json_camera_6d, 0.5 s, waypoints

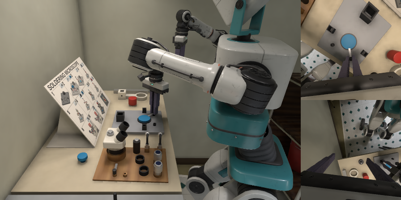R 162 -197 1148, -3 90 43, -32 40 -86, 128. L 18 56 1019, -4 90 44, -72 -33 61, 11. Base. Camera 535, 3 -90 -43
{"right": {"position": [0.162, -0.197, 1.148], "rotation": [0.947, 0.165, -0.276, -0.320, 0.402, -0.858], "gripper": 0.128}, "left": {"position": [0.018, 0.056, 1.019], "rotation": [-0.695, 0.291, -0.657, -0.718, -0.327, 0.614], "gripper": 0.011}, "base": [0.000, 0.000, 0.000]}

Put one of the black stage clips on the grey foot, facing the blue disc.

{"right": {"position": [0.162, -0.197, 1.148], "rotation": [0.947, 0.164, -0.276, -0.320, 0.402, -0.858], "gripper": 0.128}, "left": {"position": [0.018, 0.056, 1.019], "rotation": [-0.695, 0.291, -0.657, -0.718, -0.328, 0.614], "gripper": 0.026}, "base": [0.000, 0.000, 0.000]}
